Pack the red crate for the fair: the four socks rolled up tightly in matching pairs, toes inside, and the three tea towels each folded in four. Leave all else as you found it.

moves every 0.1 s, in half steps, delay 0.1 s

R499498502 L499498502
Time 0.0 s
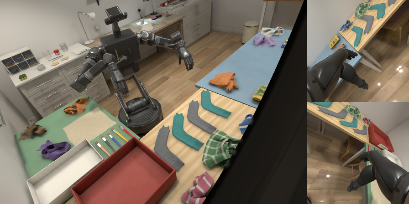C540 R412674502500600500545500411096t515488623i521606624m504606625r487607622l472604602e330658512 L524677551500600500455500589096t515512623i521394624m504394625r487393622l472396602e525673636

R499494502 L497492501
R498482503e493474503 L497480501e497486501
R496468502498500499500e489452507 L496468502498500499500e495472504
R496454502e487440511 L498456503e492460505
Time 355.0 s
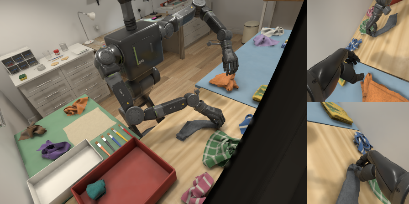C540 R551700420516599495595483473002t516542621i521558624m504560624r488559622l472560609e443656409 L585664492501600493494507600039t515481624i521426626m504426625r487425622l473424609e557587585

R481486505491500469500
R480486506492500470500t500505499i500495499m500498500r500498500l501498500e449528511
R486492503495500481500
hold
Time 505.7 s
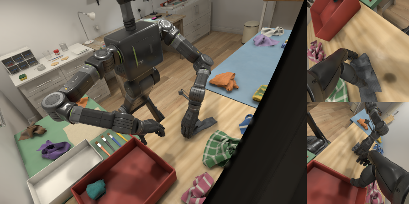C540 R465661375501600500573500568060t515509624i521584625m504584625r487585622l472587609e378604383 L514698415522596518572472563096t515511623i521396625m504395625r487395622l472397603e548645492

hold
L501502503498500503500
L499504502497500505500t500497501i500503501m500504500r500502500l500502501
L499506502495500504500t500493502i500502501m500501501r500503500
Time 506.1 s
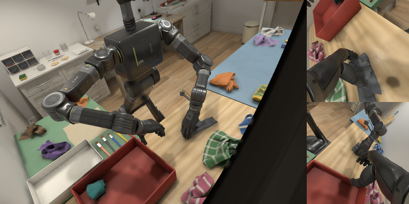C540 R465661375501600500573500568060t515509624i521584625m504584625r487585622l472587609e378604383 L514699415518597515573476564096t515511623i521396625m504395625r487395622l472397603e548646494

L499506502495500504500t500488502i500504501m500502500r500505500l500504502
L499506502497500505500t500485503i500505502m500502501
Lt500491501i500503500r500503500
L499504502499500502500t500491501i500503501m500502501r500503500l500502501
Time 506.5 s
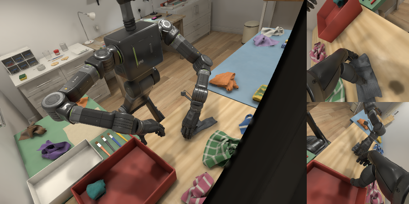C540 R465661375501600499573500568060t515509624i521584625m504584625r487585622l472587609e378604383 L514700414514598512574481565084t515500626i521402627m504399625r487400622l472400605e548647496

L499504502t500498499i499500500
Lt500495500i500503501m500502500r500502500l500502501
L499504502t500500499i500501500m500501500
Lt500496500i500502500m500502500r500502500
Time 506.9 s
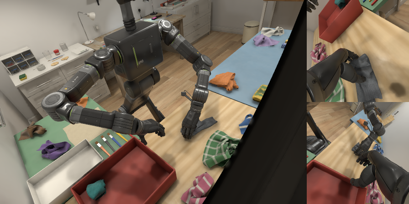C540 R465661375501600500573500568060t515509624i521584625m504584625r487585622l472587609e378604383 L514700414513599511574483565074t515492626i521405627m504401626r487403622l472402606e548648497

L499504502t500500499i500499499l500501501
L499504502500500500500t500496499i500500499m500502500r500502500
Lt500495500i500500499m500503501r500502500l500502501
Lt500494499i500501498m500504500r500503500l500503501
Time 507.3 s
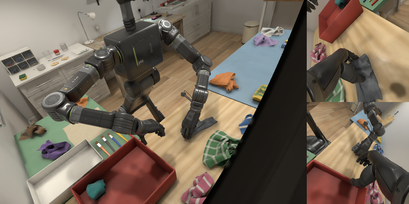C540 R465661375501600500573500568060t515509624i521584625m504584625r487585622l472587609e378604383 L513701413513599510574484565068t515490626i521410628m504403625r487404622l472404606e547648496

L499502502t500494499i500502498m500505500r500505500l500503501
Lm500505500
L499502502500500500500t500493499i500507499m500507500r500507500l500506502
Lt500492499i500509499m500508500r500508500l500507501
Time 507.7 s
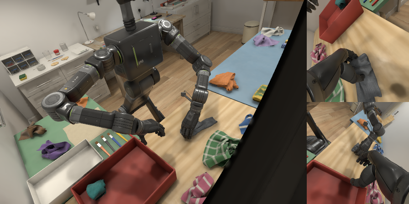C540 R465661375501600500573500568060t515509624i521584625m504584625r487585622l472587609e378604383 L513701413512599510574484565059t515483625i521411626m504408625r487409622l472408608e547648496

Lt500492499i500509499m500508500r500508500l500508501
L499498502t500492499i500508499m500508500r500508500l500507500
L497498501500500500500t500492498i500508499m500508499r500508500l500507500
Lt500496499i500505499m500507499r500508500l500507500
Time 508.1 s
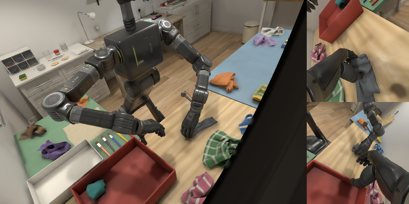C540 R465661375501600500573500568060t515509624i521584625m504584625r487585622l472587609e378604383 L513701413512599510574484565041t516475624i520421625m504417625r487418622l473417609e547648496

Lt500499500i500503500m500505500r500507500l500507500
L499496502t500503501r500505500l500505500
Lt500504501
Lm500502500r500503500l500503500
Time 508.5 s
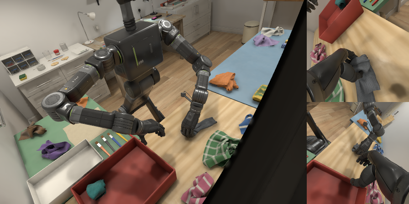C540 R465661375501600500573500568060t515509624i521584625m504584625r487585622l472587609e378604383 L513701413512599510574484565032t516472623i520426625m504424625r487427622l472425609e547648496

hold
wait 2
Lt500495500i500503500m500502500
Lt500490498i500505499m500503499
Lt501488497i500506499m500504499r500501500l500501500
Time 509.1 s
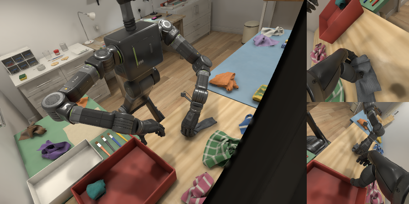C540 R465661375501600500573500568060t515509624i521584625m504584625r487585622l472587609e378604383 L512701413512599510574484565033t516474624i520427625m504426625r487430622l472428609e547648496

Lt501490497i500506499m500504499r500502500l500502500
Lm500504500r500503500l500503500
Lt500496500i500503500
Li500503500r500502500l500502500
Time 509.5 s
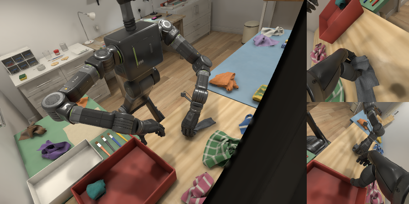C540 R465661375501600500573500568060t515509624i521584625m504584625r487585622l472587609e378604383 L512701413512599510574484565017t517463621i520433624m504430624r488432622l472430609e547648496

Lt500496500i500503500m500503500r500502500l500502500
Lt500495499i500504500m500503500r500503500l500503500
Li500504499m500504499r500503500l500503500
L501498503495500504500t500496499i500504499r500503500l500503500
L502494504492500509500t499498500i500503500m500502500r500503500
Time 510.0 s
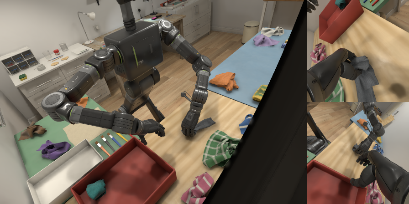C540 R465661375501600500573500568060t515509624i521584625m504584625r487585622l472587609e378604383 L512701413512599510574484565011t517461622i520436625m504433625r488435622l472434609e547648496

L503492507488502516500t499500500i500501500
L504490505483502520500t499501501l500501500e511510532
L504490505479502523500t499502501r500502500l500502500
L504488505478502524500t499502501i501500500
